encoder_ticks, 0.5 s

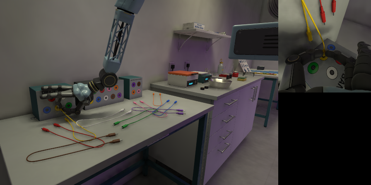R joints -15 71 -1 90 -49 -43 -1, 859 354 54, 52 66 -54, 7 60 80, 4, tips 0 -16 159, 30 109 170, 0 11 161, -30 117 164. Torso joints 711. Camera 68 702 330, 62 -74 -24, -76 -65 2
1876,2854,2039,3072,1496,1553,2040,4,0,-16,159,30,109,170,0,11,161,-30,117,164,711

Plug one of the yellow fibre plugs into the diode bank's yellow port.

1878,2856,2040,3062,1490,1561,2052,0,0,7,142,30,102,174,0,-22,134,-30,110,169,711
